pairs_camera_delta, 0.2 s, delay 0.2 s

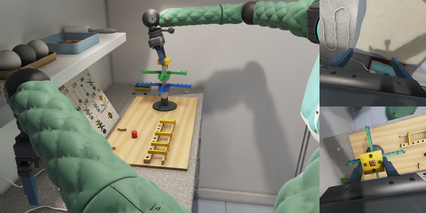R 18 -235 1479, 28 90 34, -17 40 -90, 56. L -243 161 640, 2 92 40, -14 39 -91, 110. Base. Camera 642, -2 -92 -40

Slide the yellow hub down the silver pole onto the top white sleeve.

R: position x=+0 y=+9 z=+4 rotation rx=+0.0 ry=+0.0 rz=+0.1 grip=-10 | L: position x=+0 y=+0 z=+0 rotation rx=+0.1 ry=+0.0 rz=+0.0
